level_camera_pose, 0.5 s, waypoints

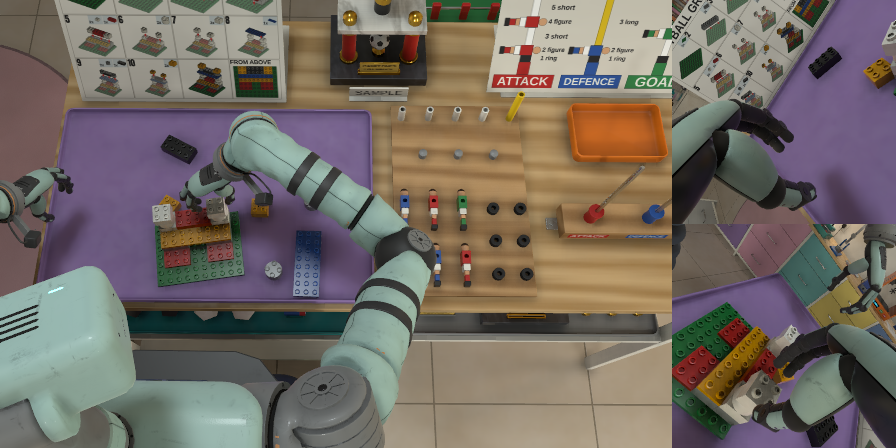R -214 1041 425, 0 100 -1, -99 -1 -15, 40, tips 13 13 104, 20 65 105, 5 65 105. L -481 1026 419, 0 100 0, -30 0 -95, 43, tips 12 -11 104, 20 -67 105, 5 -67 105. Base. Camera 1949, 0 94 35, 100 0 0
R446760356500600499401499485040t500500500i500500500m500500500 L380756355500600500470500405043t500500500i500500500m500500500 B500500500

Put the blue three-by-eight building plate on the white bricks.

R447760356499600499401499485048t500487501i497515501m499480483 L380757355500600500470500405044i499499500
